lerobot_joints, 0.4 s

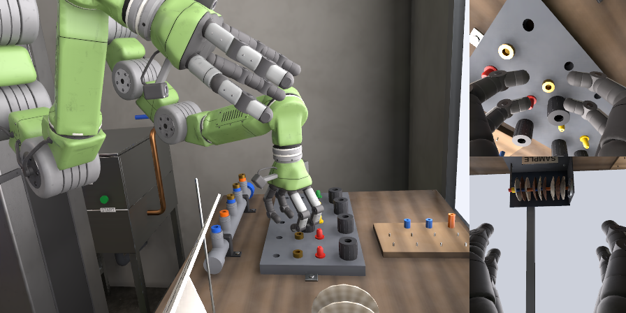R joints 30 -5 54 100 66 -121 -64, 568 -363 367, 82 0 -57, 0 100 0, 126, tips 18 -74 147, 18 74 147, -18 74 147, -18 -74 147. L joints -26 27 10 66 133 129 113, 543 -26 37, 0 0 -100, -69 73 0, 40, tips 18 28 130, 18 -28 130, -18 -28 131, -18 28 131. Torso joints 732. Base. Camera 613 -794 409, -22 94 -26, 97 20 -10
{"right_j1.pos": 30.3, "right_j2.pos": -4.5, "right_j3.pos": 54.2, "right_j4.pos": 100.1, "right_j5.pos": 66.0, "right_j6.pos": -120.9, "right_j7.pos": -63.6, "right_grip.pos": 100, "right_thumb_x.pos": 18.4, "right_thumb_y.pos": -73.8, "right_thumb_z.pos": 146.7, "right_index_x.pos": 18.4, "right_index_y.pos": 73.7, "right_index_z.pos": 146.7, "right_middle_x.pos": -18.4, "right_middle_y.pos": 73.7, "right_middle_z.pos": 146.7, "right_ring_x.pos": -18.4, "right_ring_y.pos": -73.7, "right_ring_z.pos": 146.7, "left_j1.pos": -25.9, "left_j2.pos": 27.0, "left_j3.pos": 10.3, "left_j4.pos": 66.0, "left_j5.pos": 133.2, "left_j6.pos": 129.4, "left_j7.pos": 112.7, "left_grip.pos": 31, "left_thumb_x.pos": 18.4, "left_thumb_y.pos": 27.8, "left_thumb_z.pos": 130.4, "left_index_x.pos": 18.4, "left_index_y.pos": -27.8, "left_index_z.pos": 130.3, "left_middle_x.pos": -18.4, "left_middle_y.pos": -27.7, "left_middle_z.pos": 130.7, "left_ring_x.pos": -18.4, "left_ring_y.pos": 27.7, "left_ring_z.pos": 130.7, "t1.pos": 732.4, "forward.pos": 0.0, "left.pos": 0.0, "turn_left.pos": 0.0}

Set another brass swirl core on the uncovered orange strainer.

{"right_j1.pos": 30.3, "right_j2.pos": -4.5, "right_j3.pos": 54.2, "right_j4.pos": 100.1, "right_j5.pos": 66.0, "right_j6.pos": -120.9, "right_j7.pos": -63.6, "right_grip.pos": 100, "right_thumb_x.pos": 18.4, "right_thumb_y.pos": -73.8, "right_thumb_z.pos": 146.7, "right_index_x.pos": 18.4, "right_index_y.pos": 73.6, "right_index_z.pos": 146.7, "right_middle_x.pos": -18.4, "right_middle_y.pos": 73.6, "right_middle_z.pos": 146.7, "right_ring_x.pos": -18.4, "right_ring_y.pos": -73.6, "right_ring_z.pos": 146.7, "left_j1.pos": -25.9, "left_j2.pos": 26.9, "left_j3.pos": 10.0, "left_j4.pos": 66.3, "left_j5.pos": 133.4, "left_j6.pos": 129.1, "left_j7.pos": 115.1, "left_grip.pos": 31, "left_thumb_x.pos": 18.4, "left_thumb_y.pos": 27.3, "left_thumb_z.pos": 129.9, "left_index_x.pos": 18.4, "left_index_y.pos": -27.9, "left_index_z.pos": 130.3, "left_middle_x.pos": -18.4, "left_middle_y.pos": -28.2, "left_middle_z.pos": 130.3, "left_ring_x.pos": -18.4, "left_ring_y.pos": 28.2, "left_ring_z.pos": 130.3, "t1.pos": 732.4, "forward.pos": 0.0, "left.pos": 0.0, "turn_left.pos": 0.0}
